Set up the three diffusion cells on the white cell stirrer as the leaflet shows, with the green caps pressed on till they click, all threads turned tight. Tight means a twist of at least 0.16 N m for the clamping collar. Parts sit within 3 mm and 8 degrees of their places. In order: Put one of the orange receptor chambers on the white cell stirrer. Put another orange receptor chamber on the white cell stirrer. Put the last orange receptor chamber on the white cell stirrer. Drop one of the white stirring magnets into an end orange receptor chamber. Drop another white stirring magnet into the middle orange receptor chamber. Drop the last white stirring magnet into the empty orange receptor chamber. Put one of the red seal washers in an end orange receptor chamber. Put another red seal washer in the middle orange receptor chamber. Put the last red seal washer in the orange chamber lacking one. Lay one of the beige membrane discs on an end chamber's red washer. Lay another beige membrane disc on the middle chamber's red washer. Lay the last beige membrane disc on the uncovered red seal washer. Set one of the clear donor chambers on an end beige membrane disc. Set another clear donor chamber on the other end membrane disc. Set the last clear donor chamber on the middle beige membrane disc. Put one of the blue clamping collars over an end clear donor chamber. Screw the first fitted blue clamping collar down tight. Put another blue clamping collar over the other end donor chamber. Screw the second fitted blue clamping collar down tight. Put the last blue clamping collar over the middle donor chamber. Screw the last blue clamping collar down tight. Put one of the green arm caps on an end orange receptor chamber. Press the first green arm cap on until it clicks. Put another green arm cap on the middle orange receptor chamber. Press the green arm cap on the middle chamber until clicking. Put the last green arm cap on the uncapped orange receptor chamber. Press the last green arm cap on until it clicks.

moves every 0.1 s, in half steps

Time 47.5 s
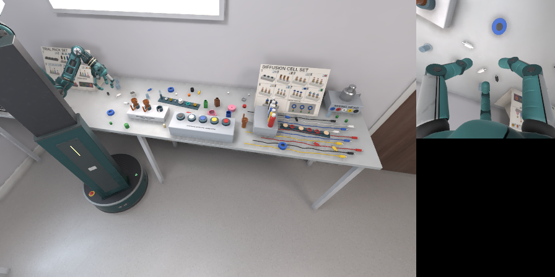C552 R316705521500600499401500515056t500464652i531518652m469518652e264683479

R401508534501462501500
R414524530500466503500
R432540525499472501500
R456552515500482500500
R479550507501490501500
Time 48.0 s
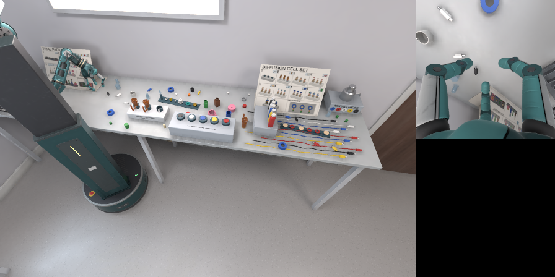C552 R296712527501600499401501489056t500464652i531518652m468518652e258683470

R493534504
hold
hold
hold
hold
hold
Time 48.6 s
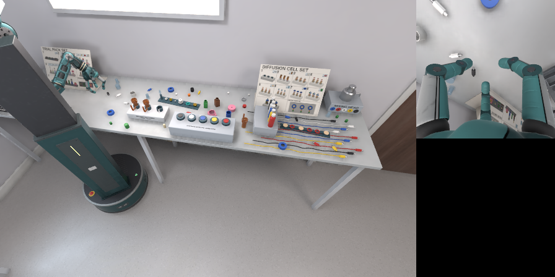C552 R295716528500600500401500487056t500464652i531518652m468518652e257683468

B496500498
B490500495
B482500491
B474500488
B467500485
